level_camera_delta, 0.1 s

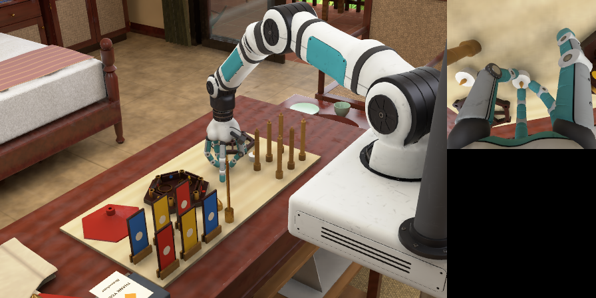R -28 840 1432, 0 100 0, -93 0 38, 27, tips 0 -22 145, 89 -29 145, 13 18 146, -13 18 146, -90 -29 145. Base. Camera 875, -2 49 87, 100 4 0

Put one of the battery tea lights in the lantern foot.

R495480496500500500485t500522486i500500500m487482487r512483488l500500500
